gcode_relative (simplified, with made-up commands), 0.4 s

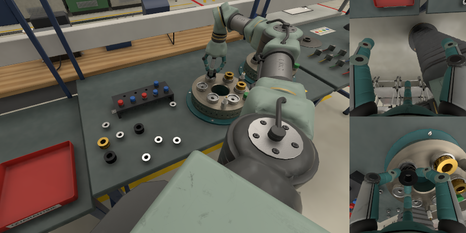R 348 -733 120, 1 0 -100, -98 18 -1, 35, tips 0 -25 147, 23 14 147, -22 13 146. L 356 126 364, 0 0 -100, 0 -100 0, 142, tips 0 82 147, 71 -41 147, -71 -41 147. Base. Head -53 49. Camera 72 -66 583, 39 -53 -75, -80 -60 0

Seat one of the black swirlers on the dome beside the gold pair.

T1 G91 G1 X0.6 Y0.5 Z-6.8 A-0.3 B0.4 C0.0 S20.5
